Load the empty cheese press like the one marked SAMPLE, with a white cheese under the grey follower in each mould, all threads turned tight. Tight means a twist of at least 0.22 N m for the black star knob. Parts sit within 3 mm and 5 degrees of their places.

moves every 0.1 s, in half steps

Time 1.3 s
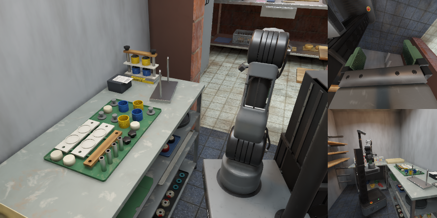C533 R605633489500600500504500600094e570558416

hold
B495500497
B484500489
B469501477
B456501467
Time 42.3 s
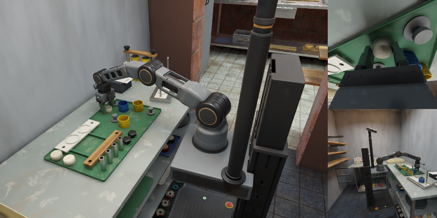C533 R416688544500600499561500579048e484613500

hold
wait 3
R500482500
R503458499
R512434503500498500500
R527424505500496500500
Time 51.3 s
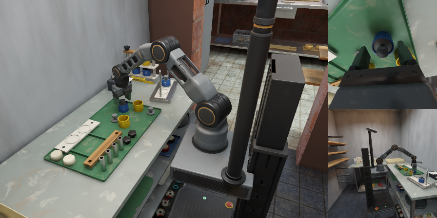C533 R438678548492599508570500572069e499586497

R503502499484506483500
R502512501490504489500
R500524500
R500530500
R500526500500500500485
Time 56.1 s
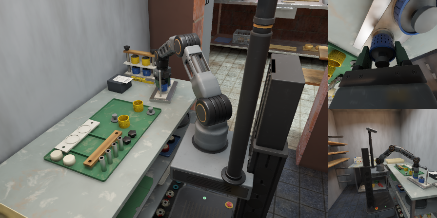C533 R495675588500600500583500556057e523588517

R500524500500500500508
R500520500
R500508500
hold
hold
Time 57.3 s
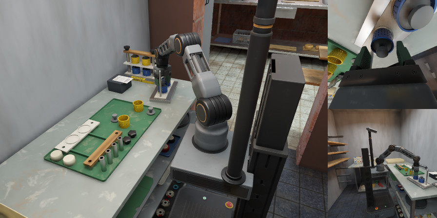C533 R495669588500600500583500556065e524586515

R500398500
R500396500
R498400499
R497412493500498500500
R490434478503490502500
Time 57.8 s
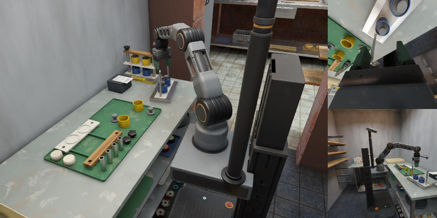C533 R495642587500600500583500556065e526579510

R483454459507482504469
R473476432509472508500
R464492413512464512500
R461498403512460514500
R459502402511460516500
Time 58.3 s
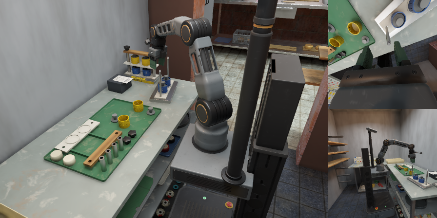C533 R487636568490599509563500577050e530566491

R461514406509462515500
R460522408509462515500
R460526408508460517500
R461528406506460518500
R461528403503462518500
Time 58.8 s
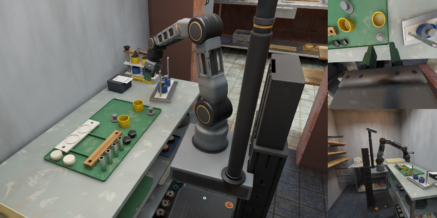C533 R476642542471595510531499595034e536560474

R461528403503462518500
R461528406503462518500
R461528403500460519500
R459528402497460520500
R461528403497462520500
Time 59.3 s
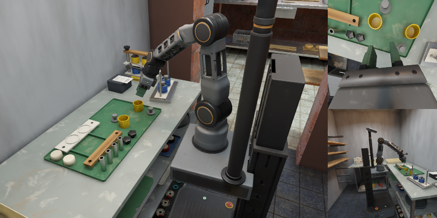C533 R465650515453588498494500600034e539558467

R462528402496462518500
R462526402494460517500
R462526402493460519500
R462526402491460518500
R463526400490460517500
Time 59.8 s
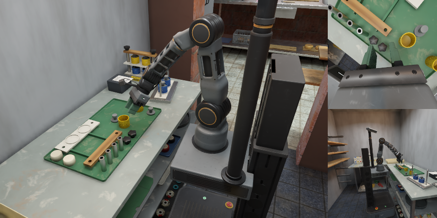C533 R456657488444579475459500591034e534559467

R462526402490462517500
R466528409491464515500
R471530421490468513500
R479532450492480509500
R487532476494490506500
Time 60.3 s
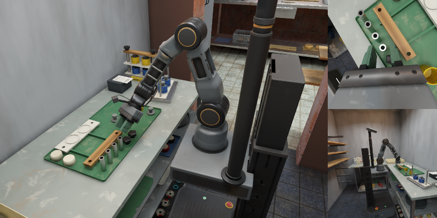C533 R448666466446570453434500575034e521562470

R494522491
hold
R500502500
R500500500
hold
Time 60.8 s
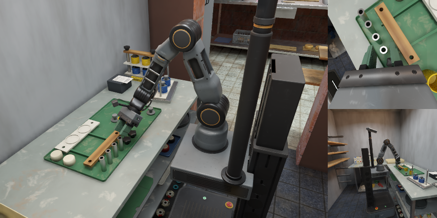C533 R447669465446568451433500574034e518564471

hold
R498524499
R498546499
R497554501500498500500
R500548500500498500481
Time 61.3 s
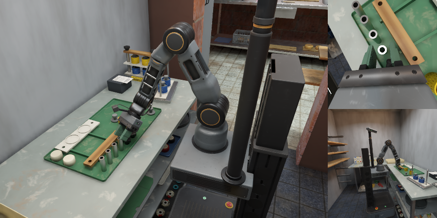C533 R447676464446568450432500573034e511568474

R500532500
R500514500
hold
hold
hold
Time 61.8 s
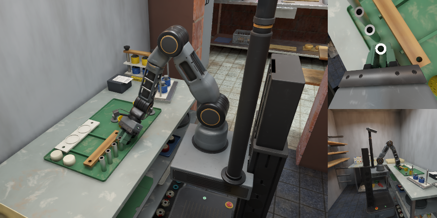C533 R447681464447568450432500573020e507570475

hold
hold
R500480500
R501458503
R504440509500502500500
R508434521500504500500
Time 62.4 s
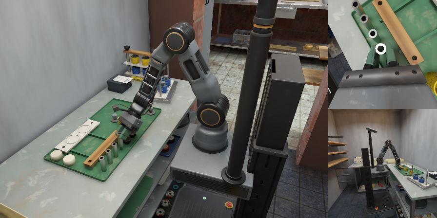C533 R447673465446568451433500574020e514566473

R517442548500508500500
R526454572500514500500
R530460586500518500500
R532462590500518500500
R533464593500518500500
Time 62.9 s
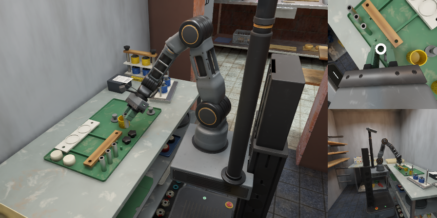C533 R454660484440569458443500582020e528561473

R533464595500518500500
R532462594500518500500
R530462593500518500500
R533462593500518500500
R533462595500520500500
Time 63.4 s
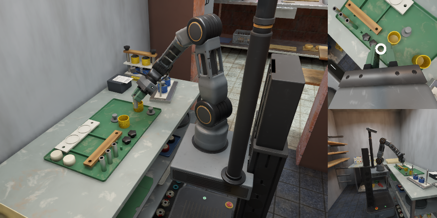C533 R462651507435569468456501590020e535560474

R532462594500520500500
R532464594500518500500
R532464594500518500500
R532462594500518500500
R533462593502518501500
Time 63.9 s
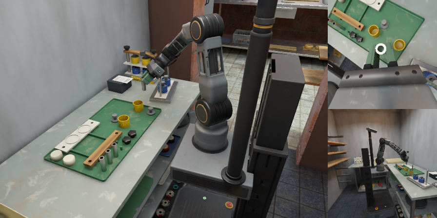C533 R472639536430569480474501597020e537561479

R534462594502520501500
R533462593500520500500
R533462593500518500500
R533464593500518500500
R533466593500520500500
